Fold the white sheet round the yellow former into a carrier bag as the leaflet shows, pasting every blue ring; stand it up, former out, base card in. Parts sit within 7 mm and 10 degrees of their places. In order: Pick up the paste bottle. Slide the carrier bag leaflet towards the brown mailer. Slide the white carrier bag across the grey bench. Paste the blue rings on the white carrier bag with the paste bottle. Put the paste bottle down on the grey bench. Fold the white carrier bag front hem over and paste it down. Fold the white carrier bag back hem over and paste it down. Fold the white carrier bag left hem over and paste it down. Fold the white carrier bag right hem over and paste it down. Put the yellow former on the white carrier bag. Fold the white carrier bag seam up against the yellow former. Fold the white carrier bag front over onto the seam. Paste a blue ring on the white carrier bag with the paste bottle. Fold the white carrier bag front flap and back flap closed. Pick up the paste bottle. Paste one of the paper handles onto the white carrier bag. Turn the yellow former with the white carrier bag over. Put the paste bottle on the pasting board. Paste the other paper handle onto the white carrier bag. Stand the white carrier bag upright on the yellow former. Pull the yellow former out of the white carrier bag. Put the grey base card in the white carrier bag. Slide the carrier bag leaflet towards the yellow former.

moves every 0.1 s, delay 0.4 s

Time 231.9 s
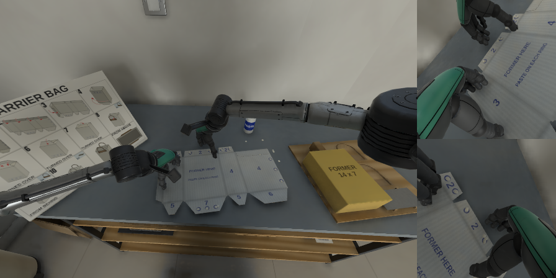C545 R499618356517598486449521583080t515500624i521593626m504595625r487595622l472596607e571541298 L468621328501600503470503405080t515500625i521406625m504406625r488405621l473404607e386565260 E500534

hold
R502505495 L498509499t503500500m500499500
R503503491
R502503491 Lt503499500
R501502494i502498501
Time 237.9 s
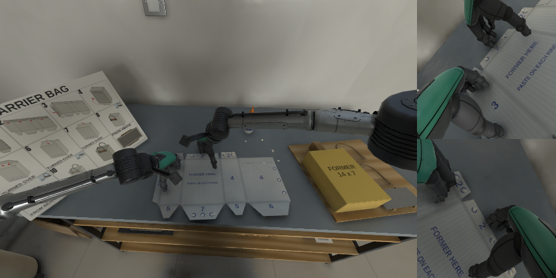C544 R500618350514598485455519587083t515497624i521593626m504597625r487597621l473594607e576540298 L468621328501600502469502405075t514500625i521412626m504408625r488405621l473404607e386565261 E500534

R501507501i500508498 Lt501496501i500496500m500498500
R501502502i499509498 Lt501497501i500496500
R501498504i499510498e496494501 Lt500497500
R501497504e496494501 Lt500497500
Ri499501500e498497501 Li500497499
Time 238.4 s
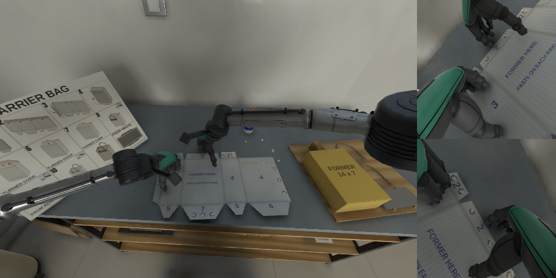C544 R500618350514598485455520587082t515497624i522591626m504597625r487597621l473594607e575541298 L468621328501600502469502405077t515501624i521410626m504408625r488405621l473404607e386565261 E500534

Ri500496501 Lt500497501
Li500498500
hold
hold
R499501501i500499500 Lm500498501
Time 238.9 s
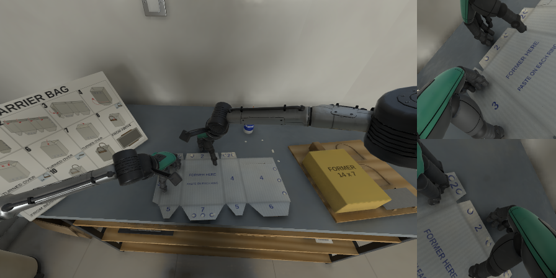C544 R500617350515597483455522587085t515497624i521598625m504597625r487597621l473594607e574539297 L468621328501600502469502405081t515503624i521407625m504408625r488405621l473404607e386565261 E500534

hold
R499501501
hold
hold
R500502499
R500503497
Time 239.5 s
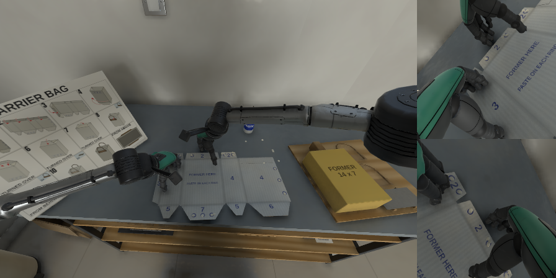C544 R500617351515597483455522587084t515497624i521596625m504597625r487597621l473594607e574539297 L468621328501600502469502405081t515503624i521406626m504408625r488405621l473404607e386565261 E500534

R500502496
R500501496
R500501497
R500500499
R500498499
R500496498
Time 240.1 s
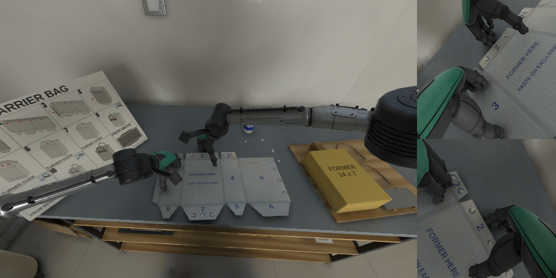C544 R500618349515597483455522587084t515497624i521596625m504597625r487597621l473594607e575539297 L468621328501600502469502405081t515503624i521406626m504408625r488405621l473404607e386565261 E500534

R500495497
R500494496i500497501
R500494495
R499495495i500496501
R499498497i501495501
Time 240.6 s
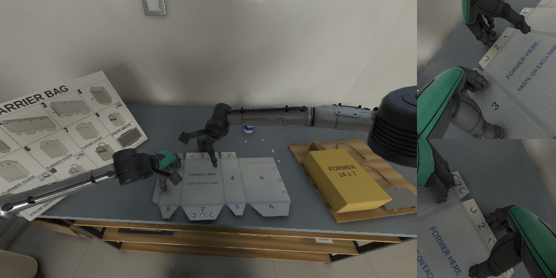C544 R500616348515597484455522587086t515497624i521598625m504597625r487597621l473594607e576538297 L468621328501600502469502405081t515503624i521406626m504408625r488405621l473404607e386565261 E500534

hold
Ri500499500
Ri500502499
R500500501
R500498501
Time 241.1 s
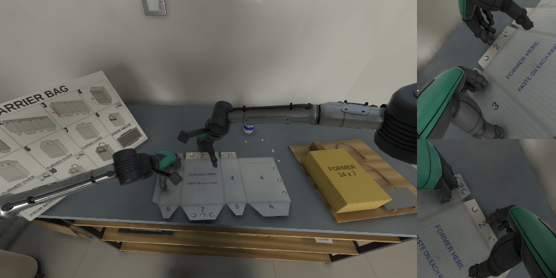C544 R500614346515597484455522587084t515497624i521595626m504597625r487597621l473594607e577537297 L468621328501600502469502405081t515503624i521406626m504408625r488405621l473404607e386565261 E500534

R500496502
R499498508
R499502514
R499508512
R499512507 Lt500496500
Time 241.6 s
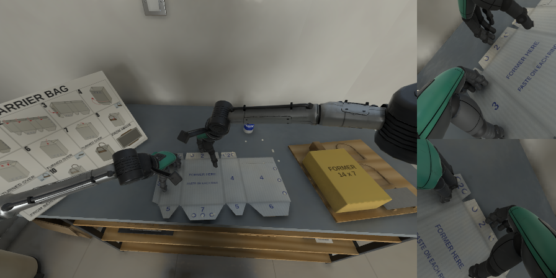C544 R500613346515597483455522587084t515497624i521596625m504597625r487597621l473594607e577537297 L468621328501600502469502405081t515503624i521406626m504408625r488405621l473404607e386565261 E500534

R500512503
R500509500
hold
Lt500497501
hold
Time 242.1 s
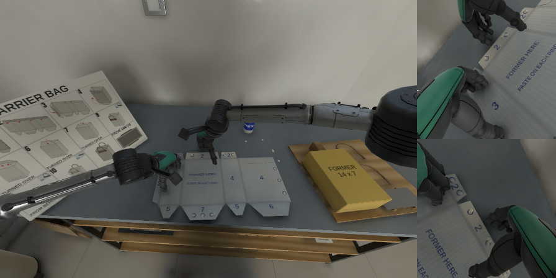C544 R500617350515597483455522587084t515497624i521596625m504597625r487597621l473594607e575539297 L468621328501600502469502405081t515503624i521406626m504408625r488405621l473404607e386565261 E500534

hold
R500501498501501499500
R499501494501502499500
R499501494
R500501495500501500500e501496500
R500501496i500499501
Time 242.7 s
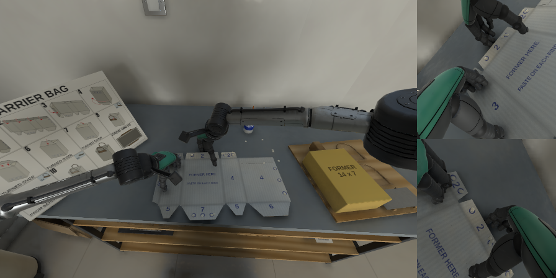C544 R500618349516597484456521587084t515497624i521596625m504597625r487597621l473594607e575540297 L468621328501600502469502405081t515503624i521406626m504408625r488405621l473404607e386565261 E500534

R500500497i500498501
R500498497i500497501
R500497497i500496501
R500496497i500496501
R500496497i500496501
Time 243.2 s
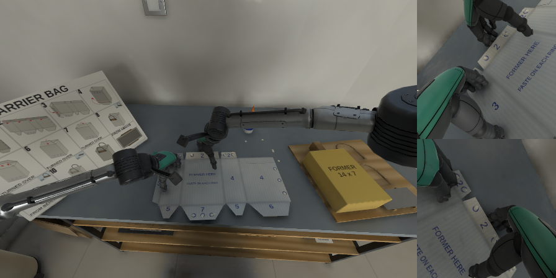C544 R500618347515598484458521588086t515497624i521599625m504597625r487597621l473594607e576538297 L468621328501600502469502405081t515503624i521406626m504408625r488405621l473404607e386565261 E500534

R500498498
hold
hold
hold
R501498498i500498500
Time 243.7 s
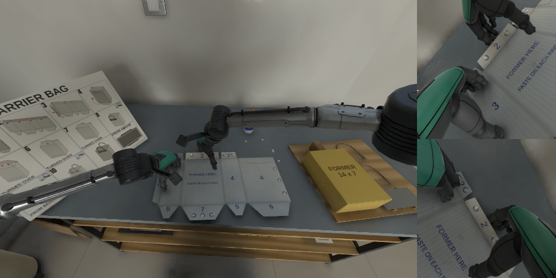C544 R500616345515598484457521588084t515497624i521596626m504597625r487597621l473594607e577537297 L468621328501600502469502405081t515503624i521406626m504408625r488405621l473404607e386565261 E500534

R501497495
R501496493
R501497492
R501499491
R500500490
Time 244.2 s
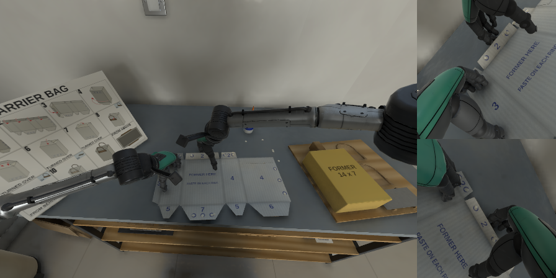C544 R501615343515598484458521588084t515497624i521595626m504597625r487597621l473594607e577537296 L468621328501600502469502405081t515503624i521406626m504408625r488405621l473404607e386565261 E500534

R500502490
R500505491501500501500i501499500
R503510491505500506500
R505514492509500512500
R505517493510499514500
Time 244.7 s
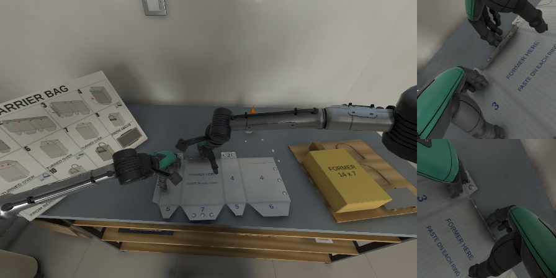C544 R501615339515598484458521588084t515497624i521596625m504597625r487597621l473594607e580536296 L468621328501600502469502405081t515503624i521406626m504408625r488405621l473404607e386565261 E500534

R503516496509500512500i500498500e520516488
R501511498505500507500i500499500m500499500
Ri499501500
R500507500m500499501
hold
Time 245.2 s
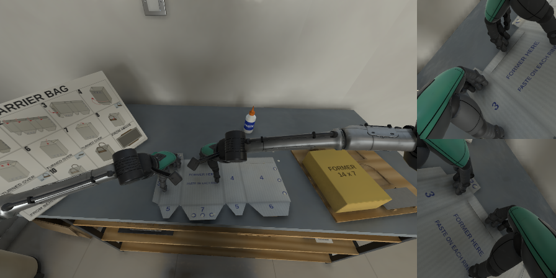C544 R502621336498600500455499589084t515497624i522595625m504597624r487597621l473595607e590543291 L468621328501600502469502405081t515503624i521406626m504408625r488405621l473404607e386565261 E500534

L498506501500501501500
L497494506496505504500
L497480515493510506500t500497500
Rt501501500 L496474528491514508500t499500500i500499500m500499500e511485526
Rm501500502 L494479538490514508500t500501500e517486531
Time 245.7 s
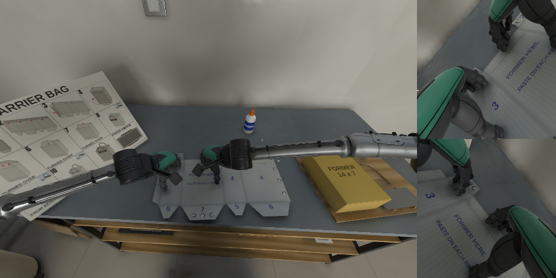C544 R502621336496600501455497589084t514497624i521596625m504597625r487597621l473595607e591543290 L468621329500600502469502405080t515502624i521406626m504407625r488405621l473404607e386565261 E500534

L493492543492512507500
Rt502502501 L494504540494509505500
L497511525
L499514509499501501500
L499513499
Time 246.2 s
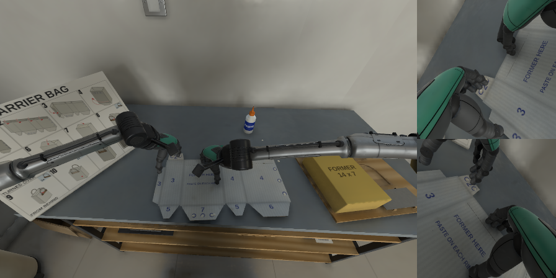C544 R502621336495600502455496589085t515497624i521596625m504596625r487597621l473595607e591543290 L464613345485598488449481416081t515501625i521406626m504406625r488405621l473404607e393560274 E500534

Rm501501501 L500509498
L500505500
Rt501502500
hold
Rm500501501
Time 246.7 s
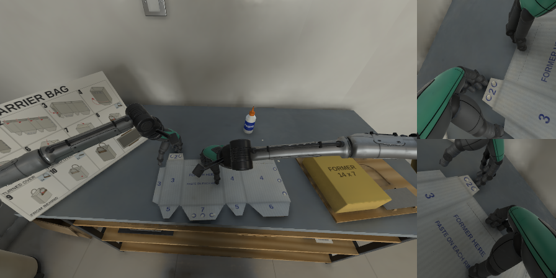C544 R502621336495600502455496589084t515497625i521596625m504596626r487597621l473595607e592543290 L464618348483597486448479418081t515501625i521406626m504406625r488405621l473404607e397562277 E500534

hold
Rt501503500
Rm500502500 L499502501
Li500500499
Rt501503501
Rm501501501
Li500501500
L500501501
hold
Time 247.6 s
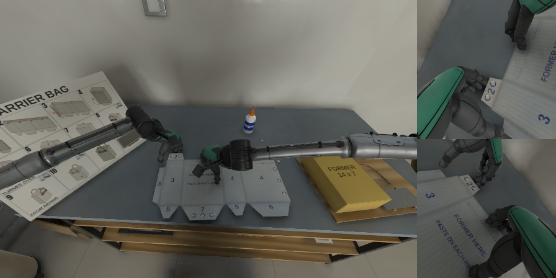C544 R502621336496600501455497589084t515497624i521596625m504597625r487597621l473595607e591543290 L464618348483598486448479417081t515501625i521405625m504406625r488405621l473404607e397562277 E500534

L500501499
L500501497i500501501
L500500497
L500500498
Rt502503501 L500499499
L500498500
L500497499
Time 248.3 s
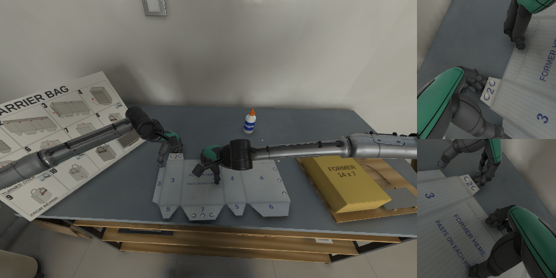C544 R502621336496600502455497589084t515497624i521596625m504596625r487597621l473595607e591543290 L464618348483598486448479417081t515501625i521405625m504406625r488405621l473404607e397562276 E500534

Rm500501501 L500497498
L500498498
Rt501503500 L500499497
L500500496
L500500496i501502500
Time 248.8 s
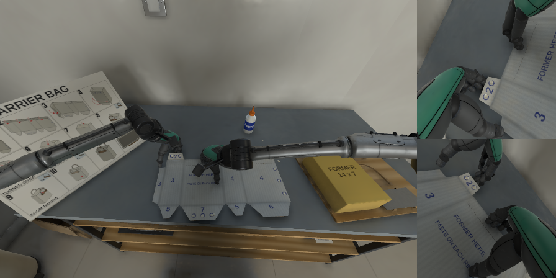C544 R502621336496600501455497589084t515497625i521596625m504596625r487597621l473595607e591543290 L464617346483598486448479417081t515501625i521405626m504406625r488405621l473404607e396562276 E500534

L500499496
L500498496
hold
hold
Li499500500
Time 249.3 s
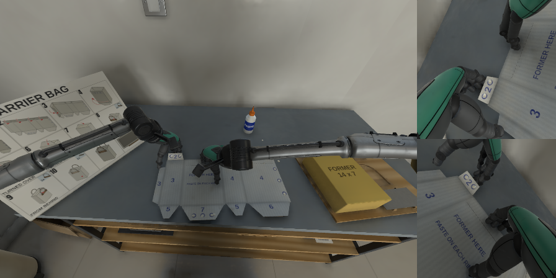C544 R502621336496600502455497589084t515497624i521596625m504596625r487597621l473595607e591543290 L464616344483598486448479417080t515501625i521407625m504406625r488405621l473404607e395561275 E500534

hold
L500500500500499500500i499499500
L501498497500497500500
L502497494500496500500
L502497492500494500500
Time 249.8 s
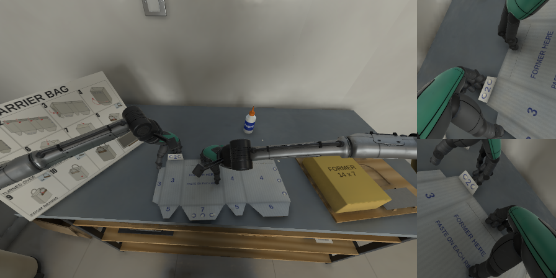C544 R502621336496600502455497589084t515497624i521596625m504596625r487597621l473595607e591543290 L464616344483598486448479417080t515501625i521407625m504406625r488405621l473404607e395561275 E500534

L502499490500493500500i501500500
L503500490500493500500
Rt502503501 L503502489500493500500i501501500
L503504489500493500500
L501508489502494497500
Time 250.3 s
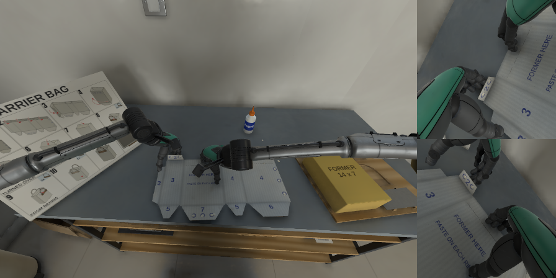C544 R502621336496600502455497589084t515497624i521596625m504596625r487597621l473595607e591543290 L465615339484598485456480412081t515501625i521405625m504406625r488405621l473404607e394561274 E500534

L499512490508495491500
L498515491512497488500
Rt502503500m501502501 L498517494512499490500i500501500e483501475
L499514497509500493500
L499510498
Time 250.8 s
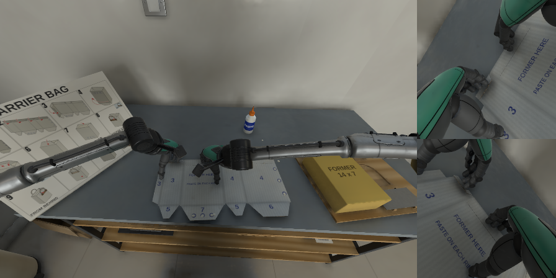C544 R502621336495600501455497589084t515497625i521596625m504596625r487597621l473595607e591543290 L466618334492599489465487407081t515501625i521405625m504406625r488405621l473404607e390563269 E500534

Li500499500
hold
Rm500500501
hold
hold
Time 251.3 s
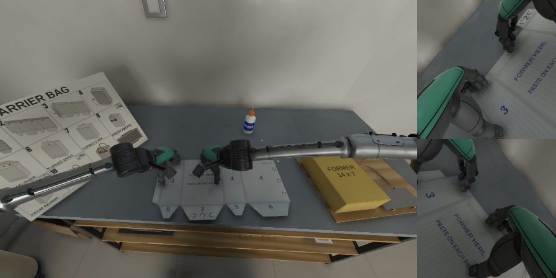C544 R502621336495600502455496589084t515498624i521596625m504597625r487597621l473596607e591544290 L466621334503600502465503406080t514501624i521406625m504405625r488405621l473404607e385563262 E500534

Rt501502501 Lt502500500
Rm500500501
hold
hold
Lt502500500
hold
Lt503500500m500501501
Rt502501500
hold
hold
hold
hold
Lt503499501
hold
L499509500
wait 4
Lt504499500
hold
hold
Lm499500501
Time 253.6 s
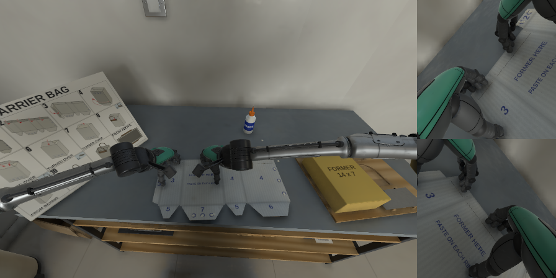C544 R502621336495600502455496589084t515498624i521596625m504597625r487597621l473596607e591544290 L466621334503600503465503407081t515501624i522406625m504406625r488405621l473404607e385563262 E500534

Rt501501500m500499500
hold
hold
Rt502501500 Lt504498500
hold
hold
Lt504498501
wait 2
Lt504498501m500499500
Rm501499501
hold
Lt504498500
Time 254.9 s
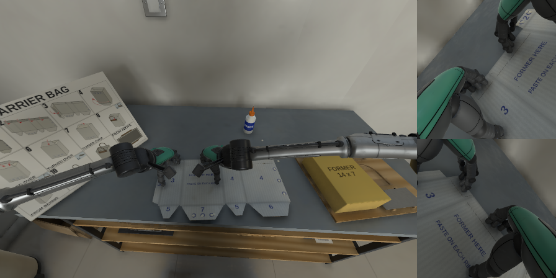C544 R502621336496600501455497589084t515497624i521596625m504597625r487597621l473596607e591544290 L466621334503600503464503407081t515501624i522406625m504406625r488405621l473404607e385563262 E500534

hold
Rm500499502
Rt501501501
Lm499500501
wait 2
Lt505497501
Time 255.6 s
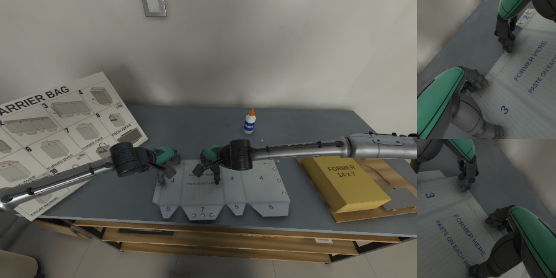C544 R502621336495600502455496589084t515497625i521596625m504596626r487597621l473596607e591544290 L466621334503600502465503407081t515501624i522406625m504405625r488405621l473404607e385563262 E500534

Rm500499500
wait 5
Rm501499501
Rt501500500
hold
Rt501500499
hold
hold
Rt501501500
hold
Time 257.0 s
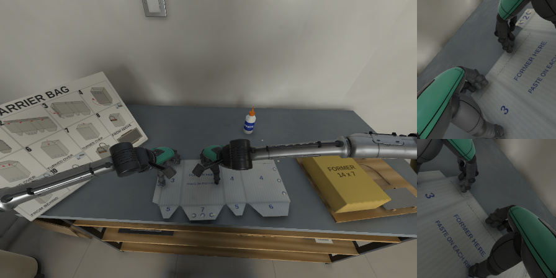C544 R502621336496600502455497589084t515497624i521596625m504596625r487597621l473596607e591544290 L466621333503600502464503407081t515501624i522406625m504406625r488405621l473404607e385563262 E500534

hold
Rt501501501
hold
Rm500499501
hold
hold
hold
hold
hold
Rt500501500
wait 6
Lt506497500
hold
Rt501501500
hold
Rm501499500 Lt505497501
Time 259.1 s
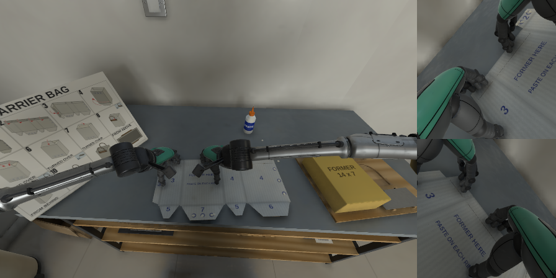C544 R502621336495600502455496589084t515497624i521596625m504596625r487597621l473596607e591544290 L466621333503600502464503407081t515501624i522406625m504406625r488405621l473404607e385563262 E500534

hold
Lt504497501
hold
hold
Rt501501501m500499501
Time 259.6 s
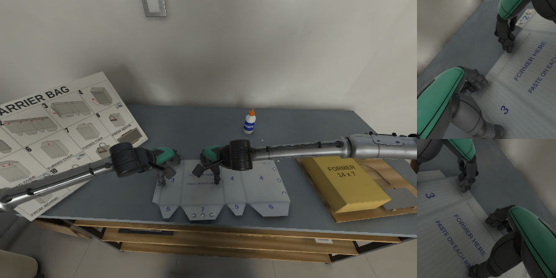C544 R502621336496600502455497589084t515497624i521596625m504597625r487597621l473596607e591544290 L466621333503600502464503407080t516501624i522406625m504406625r488405621l473404607e385563262 E500534

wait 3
Lt503497501
hold
R504499503497500497500
R512483509493500492500
R522471518491501489500t500499500m500499501 Lt503497500
R534472526490500488500t499499499 Lm500499501
R543485530491500490500m500500499
R545501533494500493500m500500499e507494496
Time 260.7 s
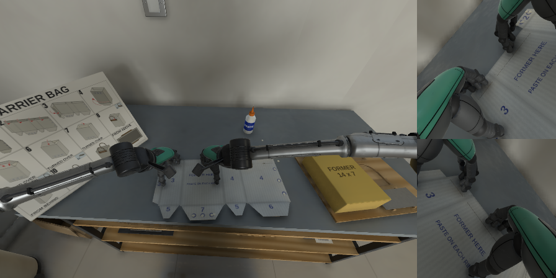C544 R503620336499600498455501589083t516498625i521596625m504597625r487597621l473596607e591540291 L466621333503600502464503407080t516501625i522406625m504406625r488405621l473404607e385563262 E500534

R537512527497500496500
R519517515 Lt502497501
R505516503
R499512499
R500508499
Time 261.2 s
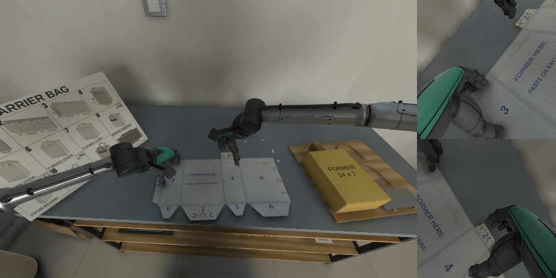C544 R525613350515598484458521588084t515497624i521596625m504596625r487597621l473596607e593533289 L466620333503600503465503407081t516501624i522406625m504406625r488405621l473404607e385563261 E500534

R500504500
hold
Lt501496500
hold
Lm500498500
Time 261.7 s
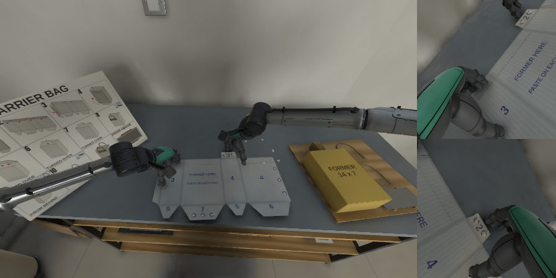C544 R527618350516597484458521588084t515497624i521596625m504596625r487597621l473596607e593536289 L466620333503600502465503407080t516501625i522406625m504406625r488405621l473404607e385563261 E500534

R500501499 L499510500
R500501498 L499511500
R500501498
R499500499
R499498499
R500497499i501499500
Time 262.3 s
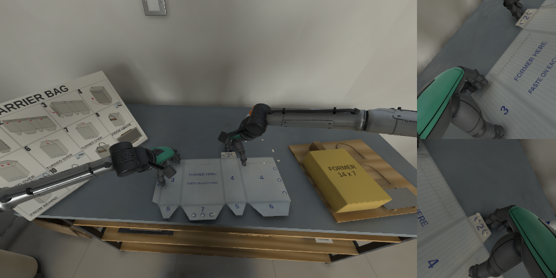C544 R527618350516598484458521588084t515497624i521596625m504596625r487597621l473596607e594536289 L466620333503600502465503406081t515501624i522406625m504406625r488405621l473404607e385563262 E500534

R500496499 Lt501495501
R500496498 Lm500498501
R500496497
R500497497
R500498498 Lm500498502
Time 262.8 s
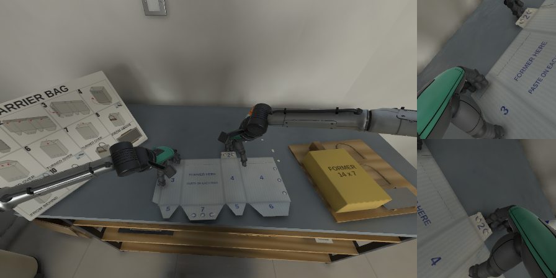C544 R527616349516598485458521588085t515497624i521597625m504596625r487597621l473596607e594535289 L466620333503600502465503406081t515501624i522406625m504406625r488405621l473404607e385563262 E500534

R500499497 Lt501495501
R500500497
R500501498
hold
hold
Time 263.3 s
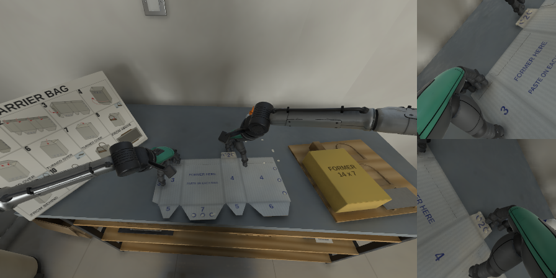C544 R527615347516598485458521588084t515497624i521596625m504596625r487597621l473596607e596534288 L466620333503600503465503406081t515501624i522406625m504406625r488405621l473404607e385563262 E500534

hold
Lt501494501
Lm500497500
R499501507
R499502514
R499505514e492500505
R499508509
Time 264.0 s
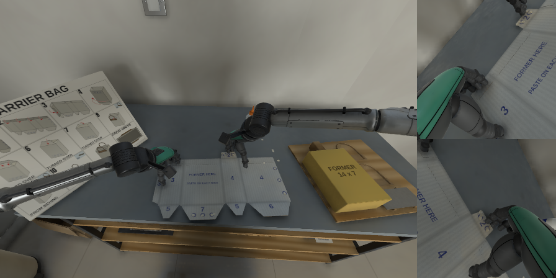C544 R527615346516598484458521588084t515497624i521596625m504596625r487597621l473596607e596534287 L466620333503600502465503406080t515501625i522406625m504406625r488405621l473404607e385563262 E500534

R500508504
R500508501 Lm500497501
R500505501
Lt501495500
hold
